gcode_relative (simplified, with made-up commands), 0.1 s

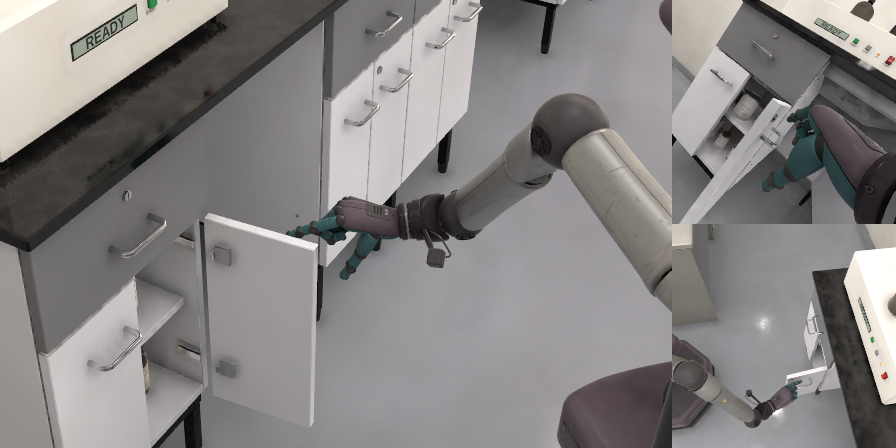R 654 329 528, 20 64 -74, 22 71 67, 71, tips 15 -11 123, 15 106 123, 6 44 74, -10 40 63, -22 39 57. Camera -692 724 1650, 76 -24 -60, -28 -96 3

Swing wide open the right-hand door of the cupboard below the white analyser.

G91 G1 X-4.2 Y-16.0 Z10.5 A0.0 B0.0 C-1.6 S71.9
M100 (ring) 0.0 0.0 1.2
